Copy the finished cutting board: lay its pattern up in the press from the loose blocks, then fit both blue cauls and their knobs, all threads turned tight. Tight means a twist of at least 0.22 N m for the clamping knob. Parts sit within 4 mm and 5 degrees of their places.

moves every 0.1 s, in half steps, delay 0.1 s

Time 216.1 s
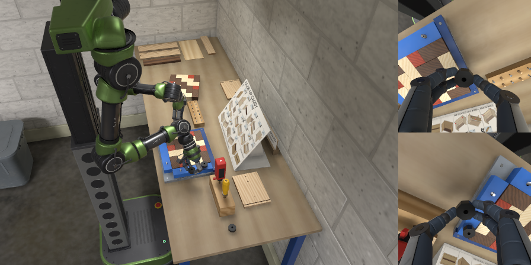C544 R491808510500600500422500562024t500480644i512522646m488521646e413741469 L474800592500600500529500596026t500522645i512479646m488479646e386742600

R453500529501388498500
R453500529503388500500
R456504529503392500500
R460508527503400500500
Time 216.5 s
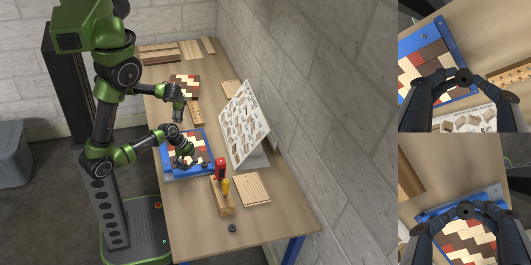C544 R483808515500600499400500497024t500480644i512522646m488521646e405736458 L474800592500600500529500596026t500522645i512479646m488479646e386742600

R470518522501424498500
R480526515503448500500
R488524508503474500500
hold
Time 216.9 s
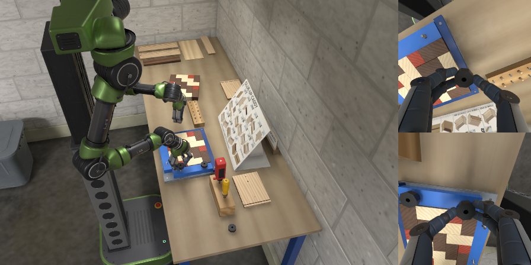C544 R478812519500600500411500454024t500480644i512522646m488521646e401734455 L474800592501600500529500596026t500522645i512479646m488479646e386742600

hold
hold
hold
R500506503499498502500
R501512506
